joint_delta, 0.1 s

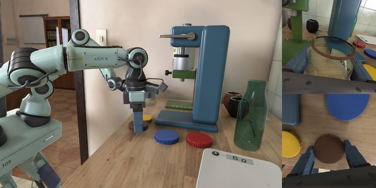R joints -16 54 29 44 -46 88 -164, 498 12 30, 5 2 -100, 32 -95 0, 67. L joints 41 15 24 121 135 49 3, 487 269 80, 96 -25 -9, -25 -97 0, 82. Torso joints 274. Camera 659 -530 279, -26 93 -24, 96 28 2

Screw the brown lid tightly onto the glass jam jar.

R497474504515502501505490 L502478502503493491521490
